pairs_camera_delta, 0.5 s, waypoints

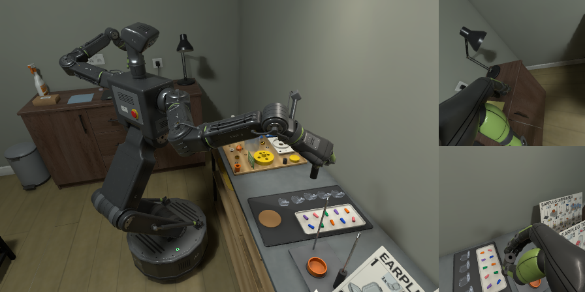R 295 35 754, 30 45 84, 86 26 -45, 13, tips 15 33 124, 24 59 125, 6 62 125, -10 43 56, -22 42 51. L -536 -525 1615, 3 84 55, -64 44 -63, 96, tips 15 12 123, 21 -106 124, 4 -106 125, -13 -107 122, -28 -104 102. Base. Camera 815, -3 -84 -55

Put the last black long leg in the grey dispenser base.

R: position x=+24 y=+30 z=-62 rotation rx=+0.0 ry=+12.3 rz=+7.9 grip=-13 thumb thumb_x=+1 thumb_y=+20 thumb_z=-7 index index_x=-2 index_y=-9 index_z=-3 middle middle_x=+0 middle_y=-10 middle_z=-4 ring ring_x=+0 ring_y=+0 ring_z=+0 little little_x=+1 little_y=-1 little_z=+0 | L: position x=+0 y=+0 z=+1 | base forward=+0 left=+0 turn_left=+0.0
